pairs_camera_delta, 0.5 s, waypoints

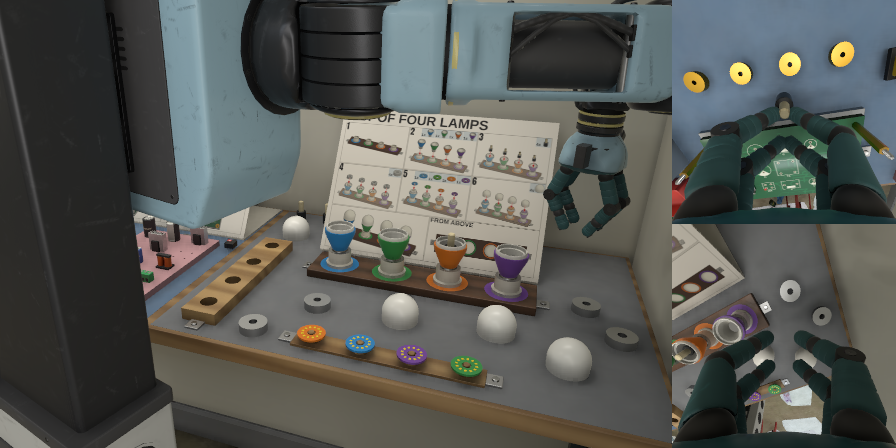R 365 -5 813, -1 93 38, 71 27 -65, 20, tips 19 -18 131, 19 18 131, -19 18 131, -19 -18 131. L -620 -18 1138, -1 93 38, 87 20 -46, 6, tips 19 12 130, 19 -11 130, -19 -4 130, -19 7 130. Base. Camera 469, 1 -93 -38

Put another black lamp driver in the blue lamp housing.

R: position x=+0 y=+0 z=+0 rotation rx=+0.0 ry=+0.0 rz=+0.1 grip=-1 thumb thumb_x=+0 thumb_y=+0 thumb_z=+0 index index_x=+0 index_y=-1 index_z=+0 middle middle_x=+0 middle_y=-1 middle_z=+0 ring ring_x=+0 ring_y=+0 ring_z=+0 | L: position x=+80 y=-44 z=-39 grip=-6 thumb thumb_x=+0 thumb_y=-10 thumb_z=-4 index index_x=+0 index_y=+16 index_z=-7 middle middle_x=+0 middle_y=+15 middle_z=-8 ring ring_x=+0 ring_y=-15 ring_z=-8 | base forward=+0 left=+0 turn_left=+0.0
